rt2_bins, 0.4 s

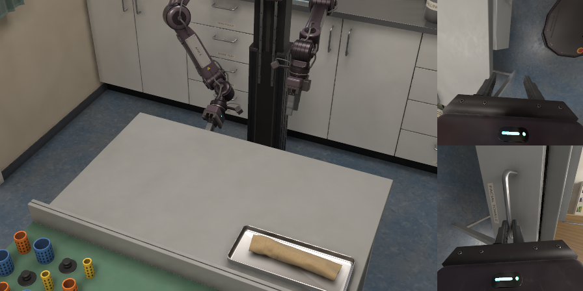R 398 -67 758, 84 0 -54, 54 0 84, 10. L 329 240 937, 31 0 -95, -95 0 -31, 61. Base. Camera 1916 695 2069, -71 -33 -62, -41 91 -1

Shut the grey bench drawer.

0 134 128 129 128 128 128 255 128 128 128 128 128 128 114 128 128 128
